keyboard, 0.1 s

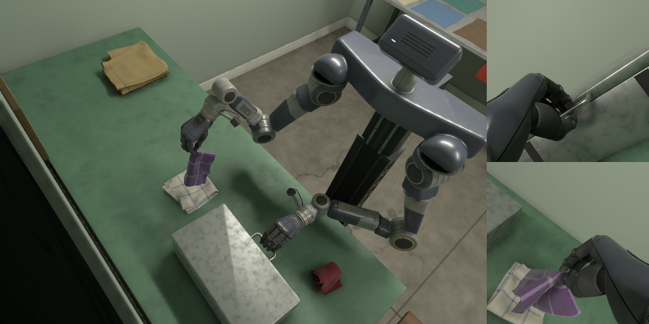R -75 979 758, -6 100 -4, -77 -7 -63, 0, tips 14 47 122, 22 57 126, 4 56 124, -13 52 122, -27 54 110. L 186 1121 487, -61 64 -46, 51 77 39, 7, tips 16 -39 122, 21 -60 125, 4 -61 125, -13 -61 122, -28 -63 109. Base. Camera 2041, 8 80 59, 100 -10 0

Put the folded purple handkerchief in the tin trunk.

L> x7 thumb 0 -6 -2 index 0 3 -1 middle 0 2 0 ring 0 3 -1 little 0 3 0
